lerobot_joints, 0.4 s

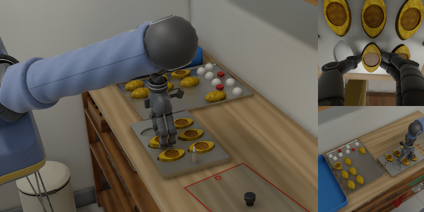R joints 130 53 -128 139 -70 11 -91, 523 -291 43, 1 0 -100, -15 -99 0, 48, tips 0 -36 176, 15 35 178, -15 35 178. Torso joints 536. Base. Camera -161 -1623 958, 40 79 -47, 87 -48 -6
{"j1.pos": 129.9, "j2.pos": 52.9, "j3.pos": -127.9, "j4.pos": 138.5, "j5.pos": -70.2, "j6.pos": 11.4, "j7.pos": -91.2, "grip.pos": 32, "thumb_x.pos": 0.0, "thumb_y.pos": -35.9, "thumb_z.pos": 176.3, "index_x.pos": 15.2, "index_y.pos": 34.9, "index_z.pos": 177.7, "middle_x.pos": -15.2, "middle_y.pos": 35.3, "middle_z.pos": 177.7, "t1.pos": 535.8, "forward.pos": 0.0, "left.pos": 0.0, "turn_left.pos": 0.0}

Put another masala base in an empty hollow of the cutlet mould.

{"j1.pos": 129.9, "j2.pos": 52.9, "j3.pos": -127.9, "j4.pos": 138.5, "j5.pos": -70.2, "j6.pos": 11.4, "j7.pos": -91.3, "grip.pos": 31, "thumb_x.pos": 0.0, "thumb_y.pos": -35.8, "thumb_z.pos": 176.4, "index_x.pos": 15.2, "index_y.pos": 34.9, "index_z.pos": 177.7, "middle_x.pos": -15.2, "middle_y.pos": 35.3, "middle_z.pos": 177.7, "t1.pos": 535.8, "forward.pos": 0.0, "left.pos": 0.0, "turn_left.pos": 0.0}
